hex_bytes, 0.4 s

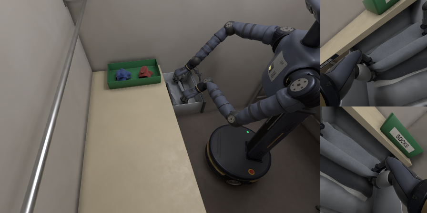R 148 916 1040, -12 99 -1, -97 -12 -20, 7, tips 16 36 124, 22 57 127, 4 58 126, -13 54 122, -30 58 112. L 188 918 846, -14 99 8, 97 12 19, 6, tips 15 -35 125, 22 -55 126, 3 -58 126, -13 -55 122, -31 -58 112. Base. Camera 1636, 0 76 65, 100 0 0

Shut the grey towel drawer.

8007FF7EE82E7FD8003907F967D8107FE9367E38029117EF81C9097E98168FE7CD8058037E87D38047FA3AC7F796F8107FA6B47ED8046F17F680A7057EF8256EB7D2800800800
